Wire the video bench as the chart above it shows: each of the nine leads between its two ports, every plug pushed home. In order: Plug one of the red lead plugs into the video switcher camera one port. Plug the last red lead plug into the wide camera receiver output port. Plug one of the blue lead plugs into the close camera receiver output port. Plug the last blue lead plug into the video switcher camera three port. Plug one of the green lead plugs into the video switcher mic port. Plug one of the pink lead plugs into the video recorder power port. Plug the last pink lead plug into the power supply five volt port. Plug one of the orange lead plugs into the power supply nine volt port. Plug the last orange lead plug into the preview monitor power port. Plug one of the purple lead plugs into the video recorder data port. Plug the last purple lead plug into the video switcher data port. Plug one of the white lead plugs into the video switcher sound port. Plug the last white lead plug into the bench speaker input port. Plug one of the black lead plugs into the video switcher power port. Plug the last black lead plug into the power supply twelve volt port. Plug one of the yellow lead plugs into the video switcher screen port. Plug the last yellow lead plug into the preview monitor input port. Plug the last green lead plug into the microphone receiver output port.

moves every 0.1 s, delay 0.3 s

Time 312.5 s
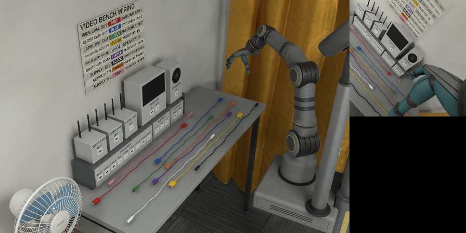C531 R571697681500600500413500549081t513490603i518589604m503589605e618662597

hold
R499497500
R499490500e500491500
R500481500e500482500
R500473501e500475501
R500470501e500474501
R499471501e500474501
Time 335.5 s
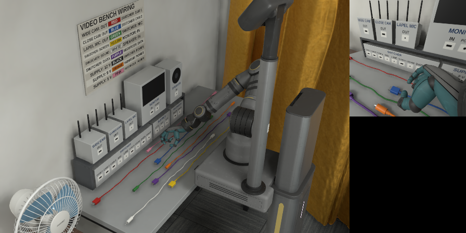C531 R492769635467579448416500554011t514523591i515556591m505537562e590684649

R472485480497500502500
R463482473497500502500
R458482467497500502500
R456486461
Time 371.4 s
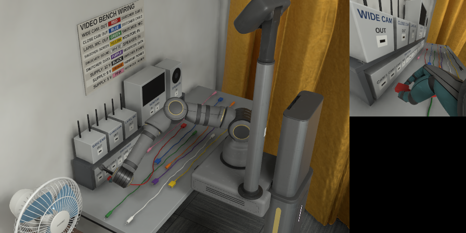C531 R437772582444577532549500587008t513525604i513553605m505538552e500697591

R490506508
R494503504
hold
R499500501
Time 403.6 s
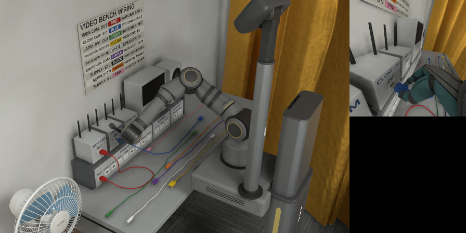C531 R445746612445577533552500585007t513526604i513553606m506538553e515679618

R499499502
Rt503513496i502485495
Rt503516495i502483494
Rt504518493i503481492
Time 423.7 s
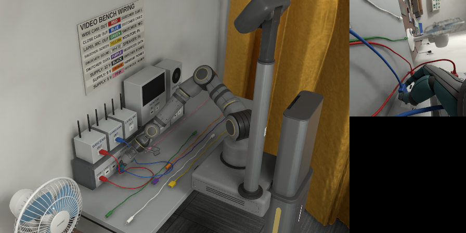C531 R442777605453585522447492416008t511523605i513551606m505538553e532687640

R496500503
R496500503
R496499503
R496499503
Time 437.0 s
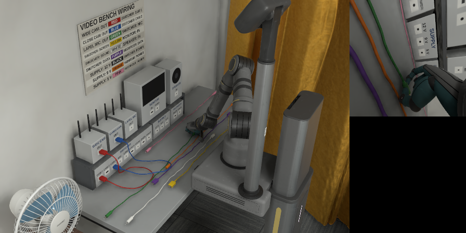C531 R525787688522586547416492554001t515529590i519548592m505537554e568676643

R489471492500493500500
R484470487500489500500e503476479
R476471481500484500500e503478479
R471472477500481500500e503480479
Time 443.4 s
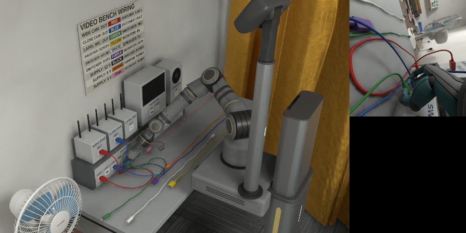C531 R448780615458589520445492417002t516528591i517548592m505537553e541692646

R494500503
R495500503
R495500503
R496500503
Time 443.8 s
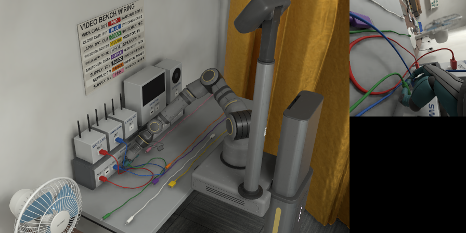C531 R447780615458589520445492417002t516528591i517548592m505537553e540693646

hold
R498499502
hold
hold
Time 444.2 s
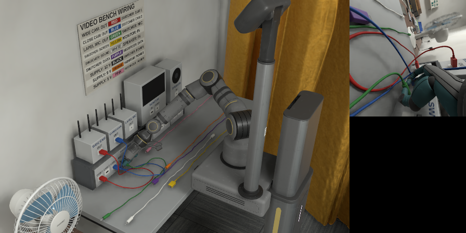C531 R445781616458589519445492417002t516528591i517548592m505537553e539695646

R499500501
R501500500
R502500499
R504500498
R505499498
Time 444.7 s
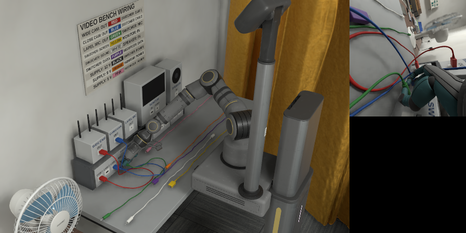C531 R445780616458589519445492417002t516528591i517548592m505537553e539695646

R506499498
R505500497
R504500497
hold
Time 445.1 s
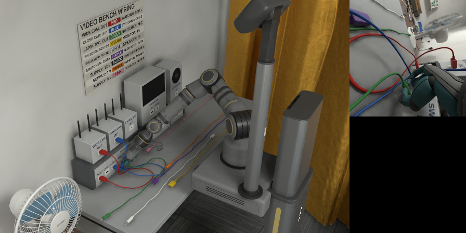C531 R446780615458589520445492417002t516528591i517548592m505537553e539694646

hold
hold
R501499502
R501498503
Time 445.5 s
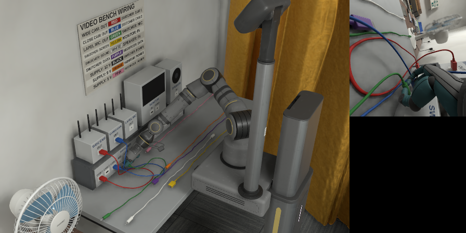C531 R448780614458589520445492417002t516528591i517548592m505537553e540693646

R501497504
R500497505
R498498505
R496499504
R495500504
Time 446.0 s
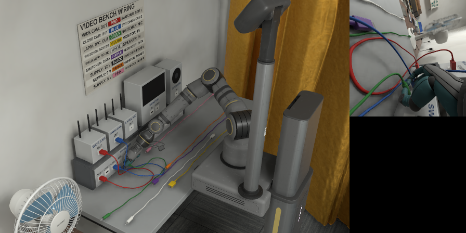C531 R448780615458589520445492417002t516528591i517548592m505537553e541693646

R495500503
R496500503
R496499502
R498499502
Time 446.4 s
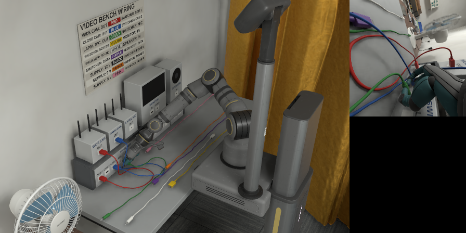C531 R447780616458589520445492417002t516528591i517548592m505537553e541694647

R498499502
hold
hold
R499500501
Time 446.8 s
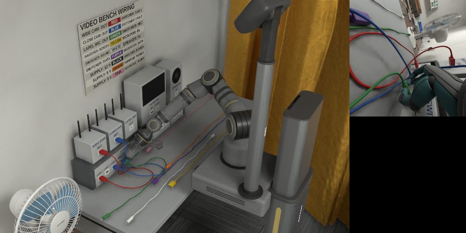C531 R446780617458589519445492417002t516528591i517548592m505537553e540695647

R501500501
R502500500
R504500499
R505499497
R506499497
R505500497
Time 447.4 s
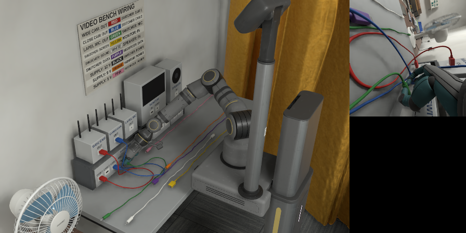C531 R446780617458589520445492417002t516528591i517548592m505537553e541694647

R504500498
hold
hold
hold
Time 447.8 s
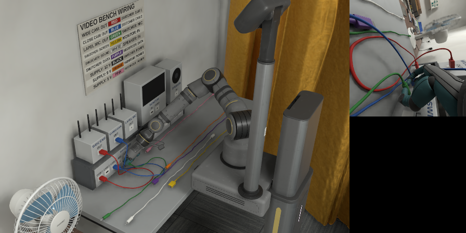C531 R448780616458589520445492417002t516528591i517548592m505537553e541693647

hold
R499500499
R498502497
R497503496
R496503497
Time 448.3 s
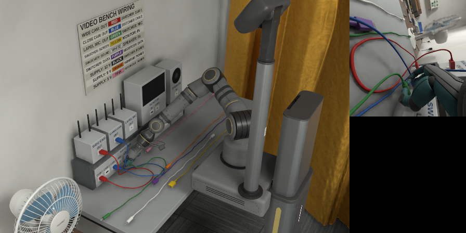C531 R448780615458589520445492417002t516528591i517548592m505537553e541693647

R495502499
R495501501
R495500503
R495500504
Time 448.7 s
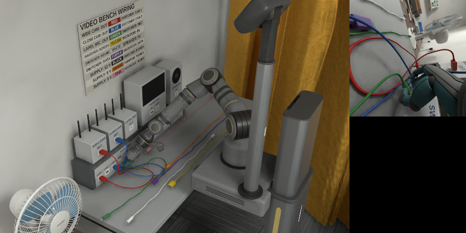C531 R447781614458589520445492417002t516528591i517548592m505537553e540693646

R495500504
R495500503
hold
R498499502
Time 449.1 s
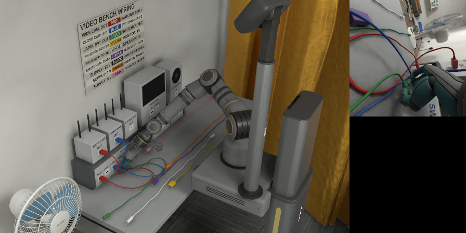C531 R445781615458589519445492417002t516528591i517548592m505537553e539694646

hold
hold
R499500501
R500500501
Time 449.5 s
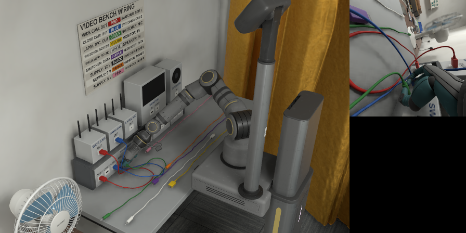C531 R445781615458589519445492417002t516528591i517548592m505537553e539695646

R502500499
R504500498
R505500497
R505500498
R505500498
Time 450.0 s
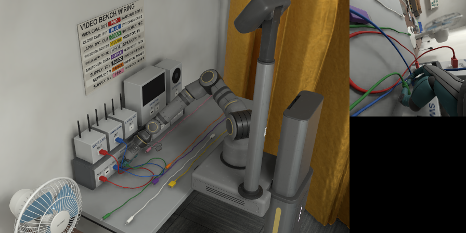C531 R445781615458589519445492417002t516528591i517548592m505537553e539695646

R504500498
hold
R501499499
hold
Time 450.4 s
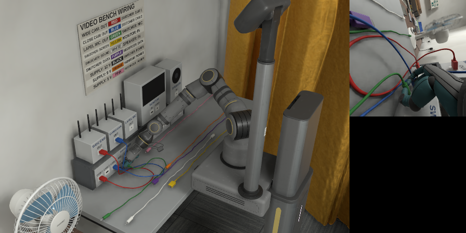C531 R447781614458589520445492417002t516528591i517548592m505537553e539694646

hold
hold
R504497499501499501500
R508493498502499503500
R513485498503500504500
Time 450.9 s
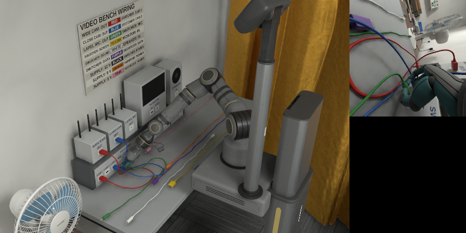C531 R447781614458589520445492417002t516528591i517548592m505537553e539693646

R516479499503502504500
R514474506502506503500
R510473514500509501500
R505474523499512500500
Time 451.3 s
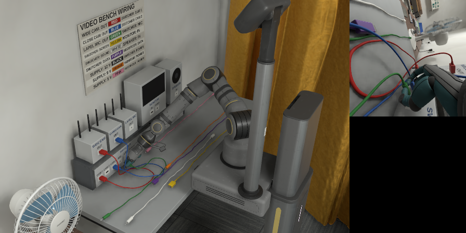C531 R449779613456587521446492416002t516528591i517548592m505537553e541690646

R502476528499513499500
R502479531500514499500
R504481533500515500500
R510484533500516500500
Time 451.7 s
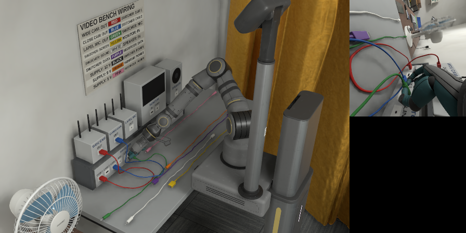C531 R453769617456586526438492422002t516528591i517548592m505537553e546679642

R515488532500516500500
R521492531500516500500e516483490
R525495529500515500500e517486491
R528497528500514500500
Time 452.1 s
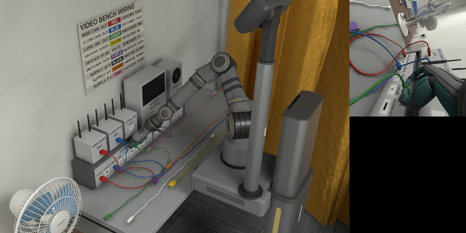C531 R455763628462586533425492434002t516528591i517548592m505537553e550671638

R528499526500514500500
R528501524500515500500
R526504522500516500500
R522510518501517500500
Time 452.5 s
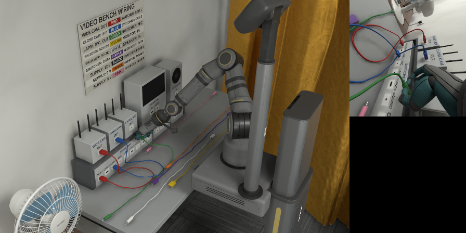C531 R464760639468586540414492449002t515528591i517548592m505537553e556666635

R518516515501519499500
R514520511501520499500
R512521509500522500500
R511520508501522500500
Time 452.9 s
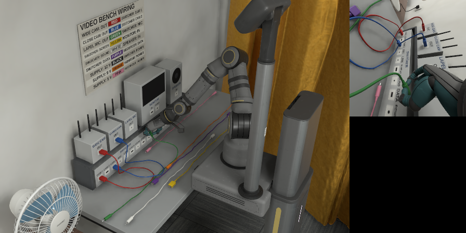C531 R473762647476586545406492466002t515528591i517548592m505537553e558662632

R512518507501522500500
R512517506501522499500e480508501
R511517506500523499500
R510518507500523499500
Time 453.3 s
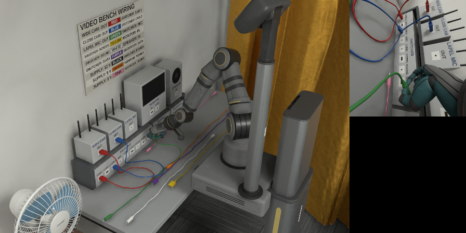C531 R478769651488586549401492491002t515528591i517548592m505537553e549662629

R509520508501522500500
R508522508501521500500
R506523508501520500500
R504522506500516500500
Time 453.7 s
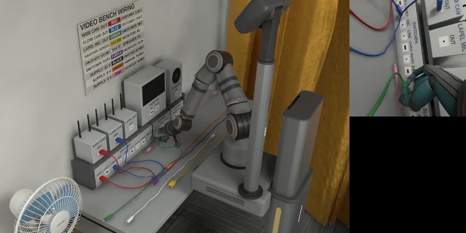C531 R483775653503586551402492518002t515528591i517548592m505537553e543665630

R503520504500511499500
R502515502
R501509501
R500504501
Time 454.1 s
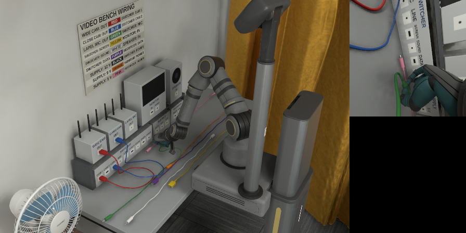C531 R485783656515586550409492541002t515528591i517548592m505537553e536673633

hold
hold
R500500500
hold
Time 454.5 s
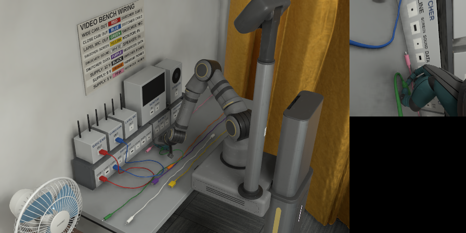C531 R486787656518586549411493545002t515528591i517548592m505537553e533676635

hold
hold
hold
hold
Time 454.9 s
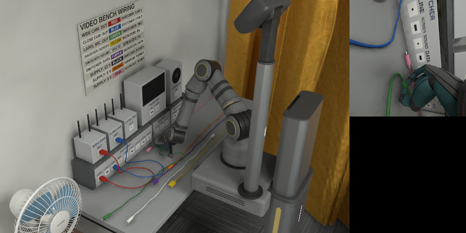C531 R486787656518585549411493545002t515528591i517548592m505537553e533676635

hold
hold
R500498500
R500495500e504498501
